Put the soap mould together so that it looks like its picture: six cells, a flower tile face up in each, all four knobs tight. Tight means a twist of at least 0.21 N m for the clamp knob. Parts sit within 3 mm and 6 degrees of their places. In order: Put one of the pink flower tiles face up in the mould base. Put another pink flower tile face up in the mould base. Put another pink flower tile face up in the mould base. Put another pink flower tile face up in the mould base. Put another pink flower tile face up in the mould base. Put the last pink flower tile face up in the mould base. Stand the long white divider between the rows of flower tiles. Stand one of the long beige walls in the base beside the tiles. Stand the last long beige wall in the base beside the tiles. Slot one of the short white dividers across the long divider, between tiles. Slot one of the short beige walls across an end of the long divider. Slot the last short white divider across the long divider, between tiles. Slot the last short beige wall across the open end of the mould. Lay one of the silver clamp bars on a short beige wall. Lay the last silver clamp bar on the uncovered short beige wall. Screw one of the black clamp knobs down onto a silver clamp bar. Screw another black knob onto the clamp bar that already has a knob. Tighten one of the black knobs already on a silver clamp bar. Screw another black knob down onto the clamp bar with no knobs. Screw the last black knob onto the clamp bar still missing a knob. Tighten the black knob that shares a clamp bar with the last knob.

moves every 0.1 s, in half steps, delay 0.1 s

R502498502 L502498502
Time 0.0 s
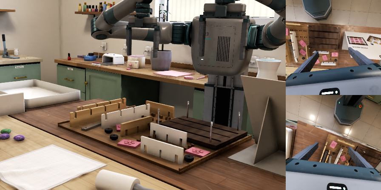C512 R501541650500600500586500448128e448511705 L567529541500600500586500448128e642489571

B500501496
B501502486
B503504471
B504505457
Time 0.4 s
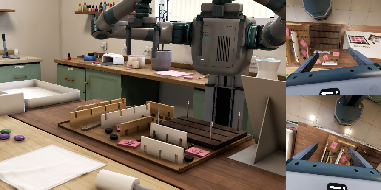C512 R499541653500600500584500446128e448511707 L563529542500600500584500446128e640489570

B505507444
B506508435
B507510427
B508510423
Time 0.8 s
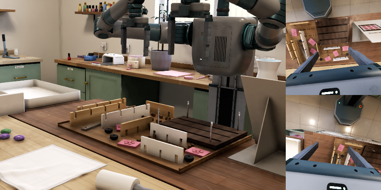C512 R490541671500600500573500431128e450511735 L531529550500600500573500431128e611489563

B508510422
B507510425
B506509430
B506508438
